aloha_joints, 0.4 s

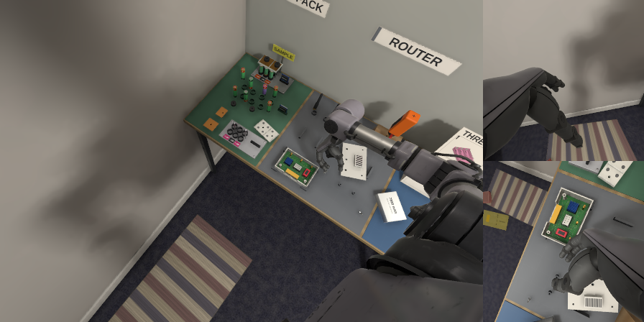R joints -19 48 94 61 -87 0, 197 -482 100, -78 16 -61, 63 18 -76, 44, tips 15 17 124, 23 76 125, 5 77 125, -11 40 66, -27 38 60. L joints -63 8 141 -16 -35 49, 195 293 218, 22 -20 -96, -89 -45 -11, 96, tips 15 12 123, 26 -105 124, 5 -106 125, -16 -106 122, -40 -102 103. Torso joints 624. Base. Camera 202 -37 909, 27 -24 -93, -66 -75 0
[-1.102, 0.141, 2.462, -0.271, -0.603, 0.862, 1.00, 0.015, 0.012, 0.123, 0.026, -0.105, 0.124, 0.005, -0.106, 0.125, -0.016, -0.106, 0.122, -0.040, -0.102, 0.103, -0.338, 0.837, 1.642, 1.069, -1.521, -0.005, 0.46, 0.015, 0.017, 0.124, 0.023, 0.076, 0.125, 0.005, 0.077, 0.125, -0.011, 0.040, 0.066, -0.027, 0.038, 0.060, 0.624, 0.000, 0.000, 0.000]

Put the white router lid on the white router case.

[-1.102, 0.139, 2.462, -0.272, -0.603, 0.860, 1.00, 0.015, 0.012, 0.123, 0.026, -0.105, 0.124, 0.005, -0.106, 0.125, -0.016, -0.106, 0.122, -0.040, -0.102, 0.103, -0.407, 1.002, 1.474, 1.465, -1.323, -0.445, 0.46, 0.015, 0.017, 0.124, 0.023, 0.076, 0.125, 0.005, 0.077, 0.125, -0.011, 0.040, 0.065, -0.027, 0.038, 0.060, 0.624, 0.000, 0.000, 0.000]
